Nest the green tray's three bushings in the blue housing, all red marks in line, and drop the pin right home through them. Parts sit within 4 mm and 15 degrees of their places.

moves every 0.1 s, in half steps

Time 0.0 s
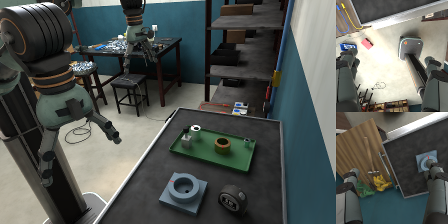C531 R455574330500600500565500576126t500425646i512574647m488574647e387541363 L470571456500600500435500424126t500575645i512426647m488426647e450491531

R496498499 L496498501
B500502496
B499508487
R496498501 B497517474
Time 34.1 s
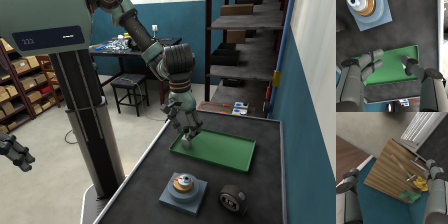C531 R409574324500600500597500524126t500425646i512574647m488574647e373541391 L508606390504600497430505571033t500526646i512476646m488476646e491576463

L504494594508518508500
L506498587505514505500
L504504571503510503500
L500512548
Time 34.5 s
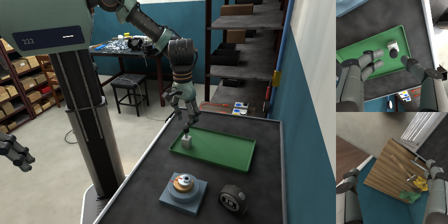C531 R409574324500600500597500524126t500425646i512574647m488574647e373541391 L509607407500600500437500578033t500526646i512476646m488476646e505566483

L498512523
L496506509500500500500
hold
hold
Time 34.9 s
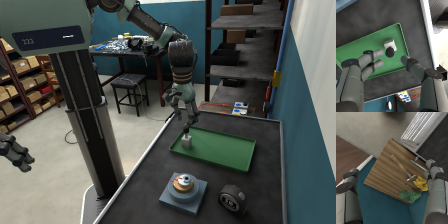C531 R409574324500600500597500524126t500425646i512574647m488574647e373541391 L509608409500600500437500578033t500526646i512476646m488476646e507564487

hold
hold
hold
L499498504
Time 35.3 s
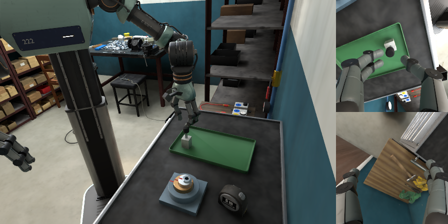C531 R409574324500600500597500524126t500425646i512574647m488574647e373541391 L509608409500600500437500578033t500526646i512476646m488476646e507564487

hold
hold
hold
L500516502
L500532502t500496500i500503500m500503500
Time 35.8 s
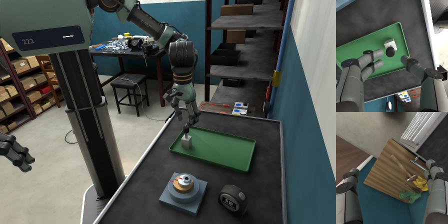C531 R409574324500600500597500524126t500425646i512574647m488574647e373541391 L509610409500600500437500578033t500526646i512476646m488476646e506564488

L498534500t500489497i500508498m500507498
L498526500t500497500i500502500m500502500
L497516503t500488496i500509498m500509498
Lt500503501i500498501m500499501
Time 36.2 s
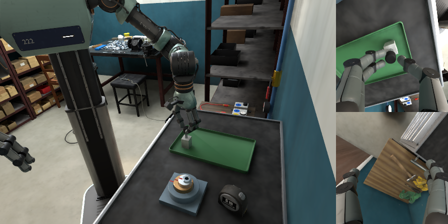C531 R409574324500600500597500524126t500425646i512574647m488574647e373541391 L509616409500600500437500578020t500518644i512481646m488481645e503568488

hold
Lt500505502i500497501m500501501
Lt500502501m500503501
Lm500504500
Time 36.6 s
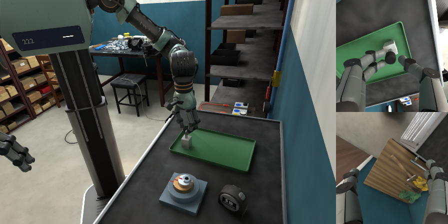C531 R409574324500600500597500524126t500425646i512574647m488574647e373541391 L509616409500600500437500578023t500521645i512480646m488482646e503568488

Lm500501500
Lt500483493i500513496m500512495
Lt500497500i500503500m500503500
Li500503501m500500501
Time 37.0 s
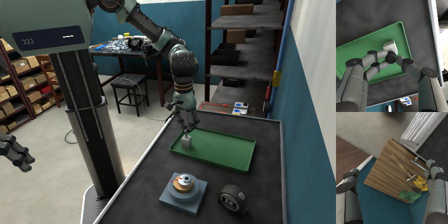C531 R409574324500600500597500524126t500425646i512574647m488574647e373541391 L509616409500600500437500578013t500515644i512483646m488487645e503568488

Lt500489496i500510497m500508498
Lt500471484i500522490m500522490
Lt500463475i500529484m500529484
L499494502t500469480i500526486m500524487
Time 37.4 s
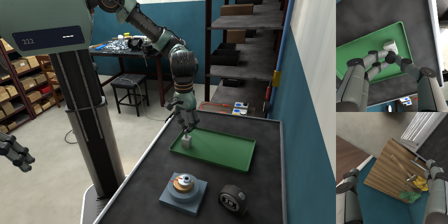C531 R409574324500600500597500524126t500425646i512574647m488574647e373541391 L509616409500600500437500578009t500513643i512485646m488489645e503568488

L497478503t500471483i500527487m500524488
L497460503t500474485i500526488m500521489
L497446503t500475486i500525488m500520490
L497438503t500471483i500529486m500523488
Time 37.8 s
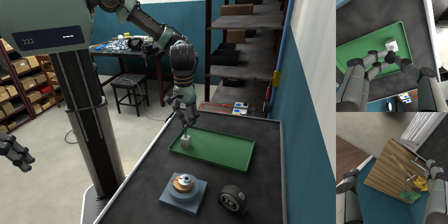C531 R409574324500600500597500524126t500425646i512574647m488574647e373541391 L509609409501600500437500578008t500512643i512484646m488490645e506564488

L498434499498502500500t500466477i500533482m500528484
L496434493495504497500t500465476i500534481m500529483
L495450472492506494500t500465475
L493468450490512492500
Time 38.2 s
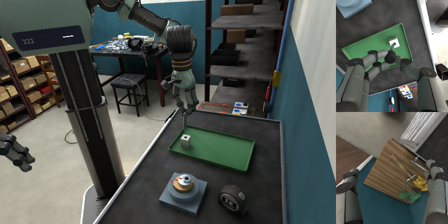C531 R409574324500600500597500524126t500425646i512574647m488574647e373541391 L509597406503600496439504579007t500512643i512484646m488491645e511559485

L491484426487520491500
L490494412487524489500
L490496404487526491500t500465476i500535480
L491496401490526492500
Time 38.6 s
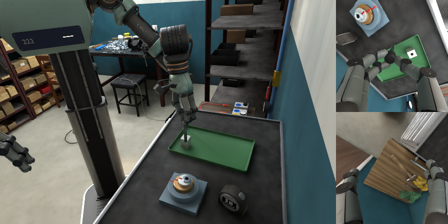C531 R409574324500600500597500524126t500425646i512574647m488574647e373541391 L508595387507599486454515587007t500512643i512484646m488491645e497572467

L491496401497526495500
L492498403501524498500
L492498405506524500500
L492500411509520502500
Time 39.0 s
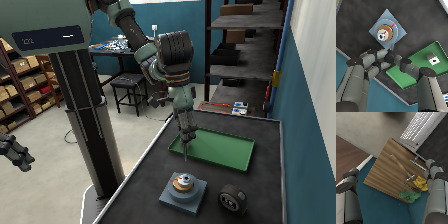C531 R409574324500600500597500524126t500425646i512574647m488574647e373541391 L507595366505599486471515595007t500512643i512484646m488491645e484572443

L493504434511512503500
L495508458512504505500
L497504482507500504500
L500500498502500501500
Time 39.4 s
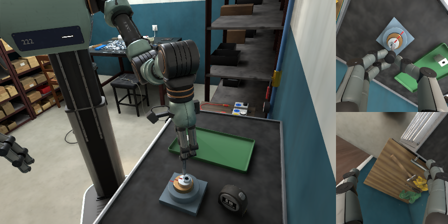C531 R409574324500600500597500523126t500425646i512574647m488574647e373541391 L506597355501600494476506597007t500512643i512484646m488491645e479564430

L499498504
Lt500466477m500529482
L497498503498500499500
L499500502497500495500
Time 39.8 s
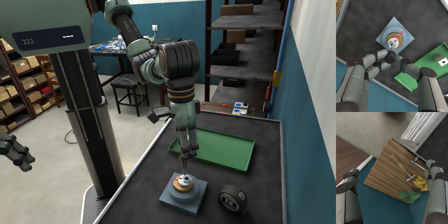C531 R409574324500600500597500524126t500425646i512574647m488574647e373541391 L506597355501600494476506597007t500512643i512484646m488491645e479565430

L500504502494500491500
L500504502494500493500
L499504504
L499504502
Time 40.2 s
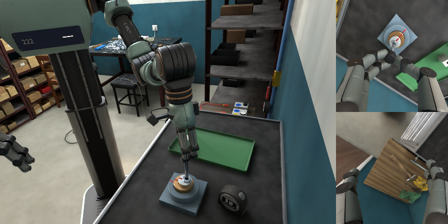C531 R409574324500600500597500524126t500425646i512574647m488574647e373541391 L507598355506599491476510597007t500512643i512484646m488491645e479567432

L496508501
L496512501
L497512503i500536479
L497512503
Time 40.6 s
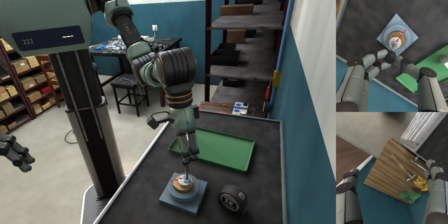C531 R409574324500600500597500524126t500425646i512574647m488574647e373541391 L507601355506599491476510597007t500512643i512484646m488491645e478567432

L497516505
L497522505
L497526505
L499526502
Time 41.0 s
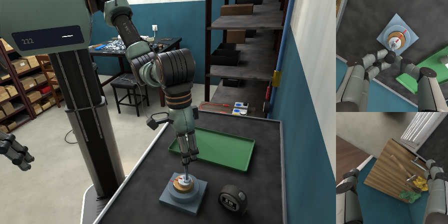C531 R408574324500600500597500524126t500425646i512574647m488574647e373541391 L506602355506599490476512596007t500512643i512484646m488491645e478568433

L499520502
hold
Lt500467479
Lt500472484i500530485m500523487
Lt500486494i500520493m500512495
